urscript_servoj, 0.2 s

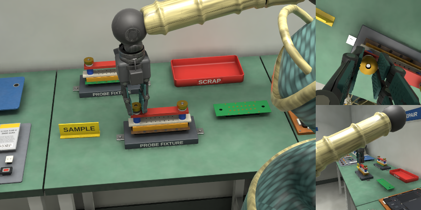R joints 116 32 70 104 -69 -80 -92, 709 -45 117, 0 -1 -100, -37 -93 1, 25. Torso joints 479. Camera -243 524 963, 66 -44 -61, -57 -82 -3
servoj([2.0310, 0.5505, 1.2220, 1.8106, -1.2099, -1.4023, -1.6057])
rq_move(197)
set_torso([0.479])

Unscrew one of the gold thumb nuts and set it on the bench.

servoj([1.9930, 0.5623, 1.2726, 1.8105, -1.2395, -1.4284, -2.0466])
rq_move(209)
